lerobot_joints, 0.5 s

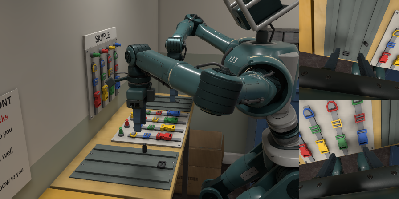R joints 117 28 -104 120 -69 79 -94, 340 -65 116, 0 -1 -100, 0 -100 1, 70. L joints 122 68 -109 115 -74 95 -133, 387 305 141, 0 0 -100, 1 -100 0, 46. Torso joints 280. Base. Camera 170 1119 503, 21 -92 -32, -98 -22 -1
{"right_j1.pos": 117.2, "right_j2.pos": 28.0, "right_j3.pos": -103.5, "right_j4.pos": 119.6, "right_j5.pos": -69.0, "right_j6.pos": 78.9, "right_j7.pos": -93.6, "right_grip.pos": 64, "left_j1.pos": 122.1, "left_j2.pos": 67.6, "left_j3.pos": -108.9, "left_j4.pos": 115.3, "left_j5.pos": -74.5, "left_j6.pos": 95.0, "left_j7.pos": -133.1, "left_grip.pos": 42, "t1.pos": 280.1, "forward.pos": 0.0, "left.pos": 0.0, "turn_left.pos": 0.0}

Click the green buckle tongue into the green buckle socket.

{"right_j1.pos": 121.0, "right_j2.pos": 29.8, "right_j3.pos": -101.3, "right_j4.pos": 116.9, "right_j5.pos": -63.9, "right_j6.pos": 83.2, "right_j7.pos": -97.5, "right_grip.pos": 64, "left_j1.pos": 122.0, "left_j2.pos": 67.6, "left_j3.pos": -108.9, "left_j4.pos": 115.4, "left_j5.pos": -74.5, "left_j6.pos": 95.0, "left_j7.pos": -133.1, "left_grip.pos": 42, "t1.pos": 280.6, "forward.pos": 0.1, "left.pos": 0.0, "turn_left.pos": 0.0}
